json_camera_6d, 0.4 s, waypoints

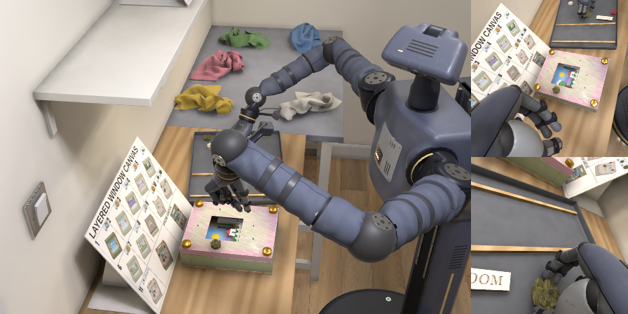R 18 9 1944, 1 81 58, -62 47 -63, 37, tips 15 21 124, 24 72 125, 6 73 125, -10 40 63, -21 39 56. L 18 108 1251, 39 80 46, 55 20 -81, 4, tips 15 -37 125, 24 -56 125, 6 -56 125, -10 -40 67, -22 -39 60. Base. Camera 1165, -2 -81 -59
{"right": {"position": [0.018, 0.009, 1.944], "rotation": [0.784, 0.354, -0.510, -0.620, 0.465, -0.632], "gripper": 0.037, "thumb": [0.015, 0.021, 0.124], "index": [0.024, 0.072, 0.125], "middle": [0.006, 0.073, 0.125], "ring": [-0.010, 0.040, 0.063], "little": [-0.021, 0.039, 0.056]}, "left": {"position": [0.018, 0.108, 1.251], "rotation": [0.735, -0.573, 0.362, 0.553, 0.199, -0.809], "gripper": 0.004, "thumb": [0.015, -0.037, 0.125], "index": [0.024, -0.056, 0.125], "middle": [0.006, -0.056, 0.125], "ring": [-0.010, -0.040, 0.067], "little": [-0.022, -0.039, 0.060]}, "base": [0.000, 0.000, 0.000]}

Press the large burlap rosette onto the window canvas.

{"right": {"position": [0.018, 0.004, 1.941], "rotation": [0.784, 0.354, -0.510, -0.620, 0.465, -0.632], "gripper": 0.022, "thumb": [0.016, 0.032, 0.122], "index": [0.023, 0.067, 0.124], "middle": [0.006, 0.067, 0.124], "ring": [-0.010, 0.041, 0.057], "little": [-0.021, 0.040, 0.053]}, "left": {"position": [0.018, 0.108, 1.250], "rotation": [0.735, -0.573, 0.361, 0.553, 0.199, -0.809], "gripper": 0.004, "thumb": [0.015, -0.037, 0.125], "index": [0.024, -0.057, 0.125], "middle": [0.006, -0.056, 0.125], "ring": [-0.010, -0.040, 0.067], "little": [-0.021, -0.039, 0.060]}, "base": [0.000, 0.000, 0.000]}
